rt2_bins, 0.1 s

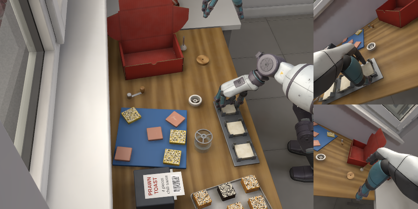R 685 106 250, 0 0 -100, 100 0 0, 119, tips 21 -14 152, 30 130 154, 6 130 155. L 629 400 31, 3 0 -100, -95 -32 -3, 33, tips 22 -21 153, 22 -95 154, 9 -54 86. Base. Camera 767 1375 1182, 10 -63 -77, -99 -14 -1

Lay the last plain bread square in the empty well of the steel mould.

0 128 128 128 128 128 128 0 128 128 128 128 128 128 128 128 128 128 128 130 128 128 128 178 128 130 128 128 127 128 128 128 128 128 128 128
